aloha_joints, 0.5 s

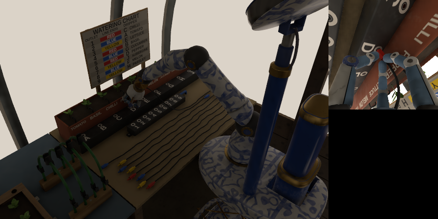R joints -21 38 -14 93 5 18 8, 687 96 99, 53 -1 -85, 85 0 53, 9, tips 0 -18 147, 8 4 143, -10 4 144. Torso joints 489. Base. Camera -322 887 1037, 55 -57 -62, -73 -68 -1
[-0.370, 0.664, -0.245, 1.628, 0.095, 0.314, 0.136, 0.06, 0.000, -0.018, 0.147, 0.008, 0.004, 0.143, -0.010, 0.004, 0.144, 0.489, 0.000, 0.000, 0.000]

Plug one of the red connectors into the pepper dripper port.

[-0.367, 0.667, -0.242, 1.624, 0.096, 0.315, 0.134, 0.12, 0.000, -0.017, 0.146, 0.015, 0.009, 0.147, -0.016, 0.009, 0.147, 0.489, 0.000, 0.000, 0.000]
